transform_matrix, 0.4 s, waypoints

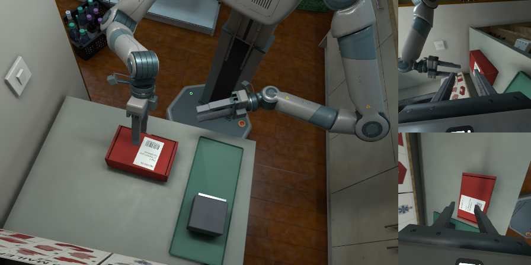R 648 -70 1038, 35 17 -92, -89 -27 -38, 60. L 455 52 1026, 69 -70 -19, -13 14 -98, 60. Base. Camera 960 189 1909, -44 -10 -89, -51 85 15
right matrix: 0.309 -0.886 0.347 0.648 -0.950 -0.266 0.166 -0.070 -0.055 -0.380 -0.923 1.038; gripper: 0.060
left matrix: -0.710 -0.133 0.692 0.455 -0.705 0.137 -0.696 0.052 -0.002 -0.982 -0.191 1.026; gripper: 0.060
base: 0.000 0.000 0.000

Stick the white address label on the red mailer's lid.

right matrix: 0.311 -0.876 0.369 0.650 -0.949 -0.265 0.170 -0.071 -0.051 -0.403 -0.914 1.042
left matrix: -0.705 -0.134 0.696 0.455 -0.709 0.133 -0.693 0.053 0.000 -0.982 -0.189 1.025
base: 0.000 0.000 -0.001
